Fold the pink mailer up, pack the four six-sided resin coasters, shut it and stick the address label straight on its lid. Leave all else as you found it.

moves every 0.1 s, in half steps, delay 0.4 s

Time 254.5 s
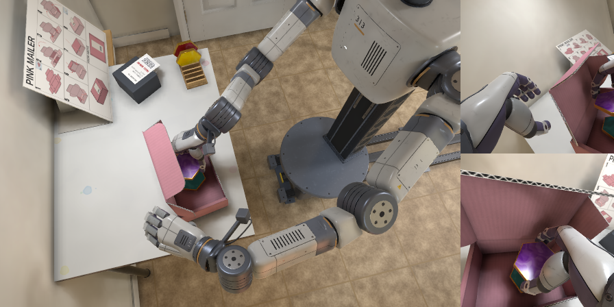C567 R464713333495593465401500513083t516499624i524595625m506599625r490542556l478542551e516705417 L460687289458580542579555474054t515488624i521419625m504418625r487418621l472416609e573671292

R499560498501506502500
R499540498
R500518500
hold
R500500500
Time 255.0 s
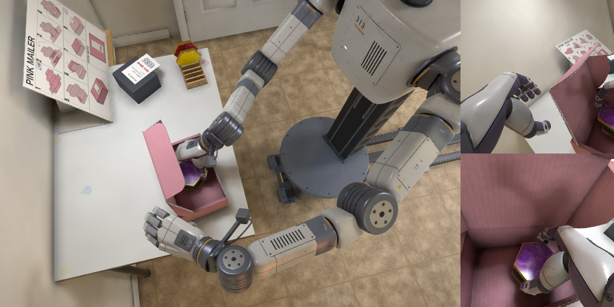C567 R464725332492594466402498519083t516499624i524595625m506599625r490542556l478542551e521710417 L460687289458580542579555474054t515488624i521419625m504418625r487418621l472416609e573671292

hold
hold
Rt500508501i499495501m500496501
Rt501500500i500500501m500499500
Rt500498500i500502500m500502500
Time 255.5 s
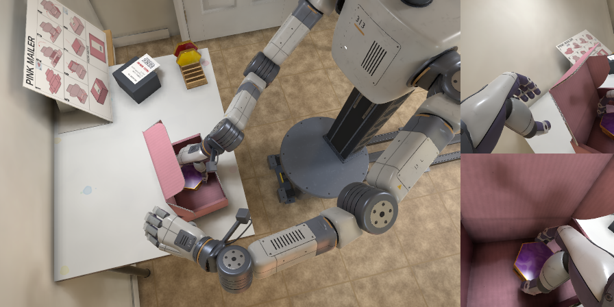C567 R464733331491594466402498521083t516499624i524595625m506599625r490542556l478542551e522712418 L460687289457580542579555474054t515488624i521419625m504418625r487418621l472416609e573671292

Rt500496500i500504500m500504500
Rt500490499i500507499m500506500r500499502l500499501
Rr501497503l501497503
Rt500495499i500505499r500499506l501498505
Rm501501500r500499504l500499503
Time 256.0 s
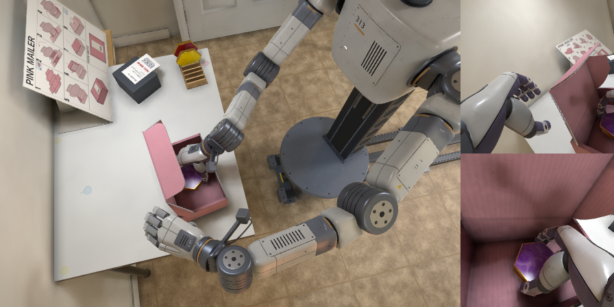C567 R464733331491594466402498521087t516497624i524597625m506601625r490542556l478542551e522712418 L460687289458580542579555474054t515488624i521419625m504418625r487418621l472416609e573671292

Rr500500503l500500502
Rr500500502l500501503
Rr500500502
Rr500500502l500500502
R500484500r500500502l500500501
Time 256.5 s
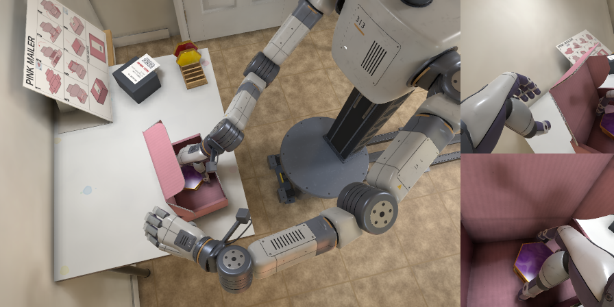C567 R464733331490594466402498521096t516488623i524606624m506607625r490540562l478539556e522712418 L460687289457580542579555474054t515488624i521419625m504418625r487418621l472416609e573671292

R500452500r500500502e484484495
R500420500l501500501e477474488
R500404500e465460488
R505408522511492501500e451454505
R512430563532478502500e448466534
R514462603543462503500e456490565
